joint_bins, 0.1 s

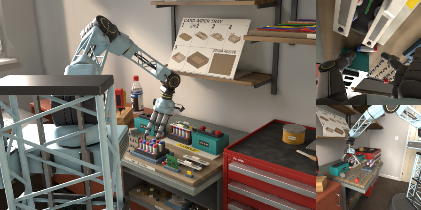R joints -12 69 -42 80 64 60 140, 836 -117 926, 4 21 -98, -98 21 0, 74, tips 0 -50 176, 30 125 157, 0 48 178, -30 122 159. Torso joints 667. Base. Camera -934 -416 1633, 94 16 -31, 16 -99 -4

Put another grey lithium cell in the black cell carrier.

129 130 129 126 128 127 128 125 128 128 128 128 128 128 128 128 128 128 128 128 128 128 128 128
